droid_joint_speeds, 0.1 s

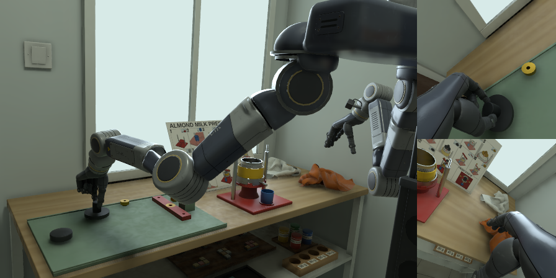R joints 36 27 -2 120 23 -113 -19, 416 -346 222, 0 0 -100, 100 0 0, 96, tips 15 -12 123, 21 106 124, 4 106 125, -13 107 122, -28 104 102. L joints 55 51 -49 52 43 -55 -11, 602 492 59, 0 0 -100, -99 -16 0, 10, tips 15 -28 124, 16 -64 125, 6 -44 71, -10 -40 62, -21 -39 56. Torso joints 574. Base. Camera -409 696 452, 85 -49 -18, -49 -87 6

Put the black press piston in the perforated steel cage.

[0.00, 0.01, 0.00, 0.00, 0.00, 0.00, 0.00, 0.00, 0.000, 0.000, 0.000, 0.000, 0.000, 0.000, 0.000, 0.000, 0.000, 0.000, 0.000, 0.000, 0.000, 0.000, 0.000, 0.04, -0.09, -0.18, 0.62, -0.26, -0.31, 0.56, 1.00, 0.000, 0.000, 0.000, 0.000, 0.000, 0.000, 0.000, 0.000, 0.000, 0.000, 0.000, 0.000, 0.007, -0.011, -0.011, -0.002, 0.000, 0.000, 0.00]
